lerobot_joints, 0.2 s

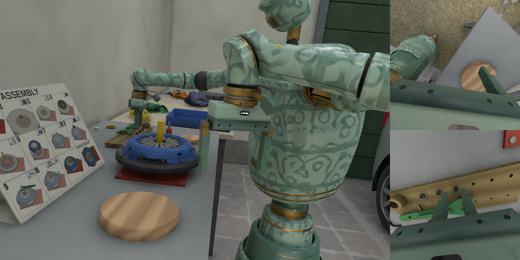R joints 70 64 -60 78 113 -109 -116, 517 -480 68, 1 1 -100, 31 95 1, 28. L joints 117 81 -98 126 137 -118 -3, 376 364 190, 0 1 -100, 100 3 1, 110. Torso joints 286. Base. Camera 589 902 386, -23 -95 -23, -97 22 9
{"right_j1.pos": 70.3, "right_j2.pos": 63.7, "right_j3.pos": -60.4, "right_j4.pos": 78.1, "right_j5.pos": 112.8, "right_j6.pos": -109.1, "right_j7.pos": -115.8, "right_grip.pos": 25, "left_j1.pos": 117.1, "left_j2.pos": 81.3, "left_j3.pos": -98.4, "left_j4.pos": 126.4, "left_j5.pos": 136.6, "left_j6.pos": -117.7, "left_j7.pos": -3.3, "left_grip.pos": 100, "t1.pos": 285.6, "forward.pos": 0.0, "left.pos": 0.0, "turn_left.pos": 0.0}

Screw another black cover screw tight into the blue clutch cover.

{"right_j1.pos": 69.9, "right_j2.pos": 63.5, "right_j3.pos": -60.4, "right_j4.pos": 77.8, "right_j5.pos": 112.4, "right_j6.pos": -108.5, "right_j7.pos": -116.2, "right_grip.pos": 25, "left_j1.pos": 117.1, "left_j2.pos": 81.3, "left_j3.pos": -98.4, "left_j4.pos": 126.4, "left_j5.pos": 136.6, "left_j6.pos": -117.7, "left_j7.pos": -3.3, "left_grip.pos": 100, "t1.pos": 285.6, "forward.pos": 0.0, "left.pos": 0.1, "turn_left.pos": 0.0}
